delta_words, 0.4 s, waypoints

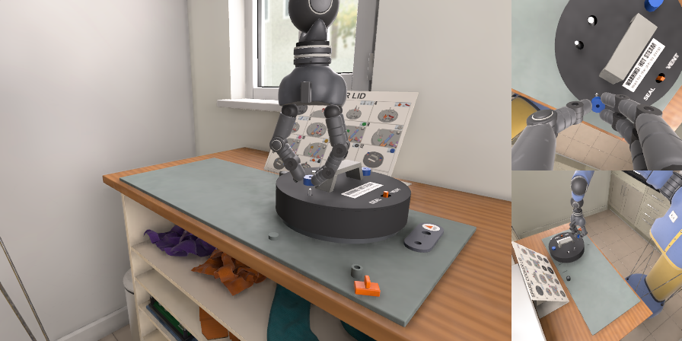R 94 154 534, 2 100 0, 93 -2 -36, 13, tips 0 -20 176, 15 16 177, -15 16 178. Base. Camera 278, 0 27 96, 100 1 0

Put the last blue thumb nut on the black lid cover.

R right 2 down 9 away 9 close 13t500507497i500494498m500495498 B500501500
